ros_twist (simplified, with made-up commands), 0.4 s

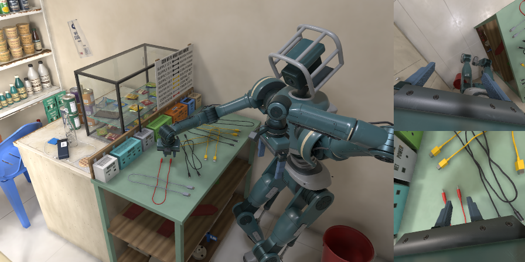R 528 -286 850, -13 -41 -90, -95 32 -1, 35. L 307 281 1174, 0 0 -100, 0 -100 0, 110. Base. Camera 770 980 1800, -25 -81 -53, -96 28 2

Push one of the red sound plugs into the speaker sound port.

right_twist: {linear: {x: -0.006, y: -0.021, z: -0.020}, angular: {x: 0.01, y: 0.02, z: 0.02}}
right_gripper: {position: 0.023}
left_twist: {linear: {x: 0.000, y: 0.000, z: 0.000}, angular: {x: 0.00, y: 0.00, z: 0.00}}
left_gripper: {position: 0.110}
cmd_vel: {linear: {x: 0.000, y: 0.000}, angular: {z: 0.000}}
